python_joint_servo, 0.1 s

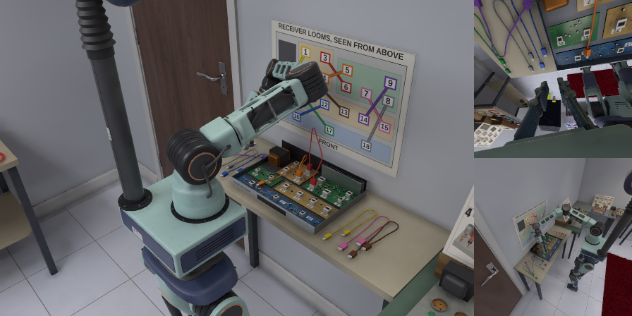R joints 12 75 68 81 -40 77 -127, 432 292 156, -46 18 -87, -3 -98 -19, 25. Torso joints 441. Base. Camera -456 -770 991, 52 65 -55, 75 -66 -6
arm.servo_j([0.213, 1.306, 1.191, 1.418, -0.703, 1.341, -2.211])
arm.gripper.move(0.025)
torso.move(0.441)
base.move(0.000, 0.000, 0.000)

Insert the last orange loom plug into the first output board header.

arm.servo_j([0.315, 1.365, 1.187, 1.416, -0.679, 1.392, -2.315])
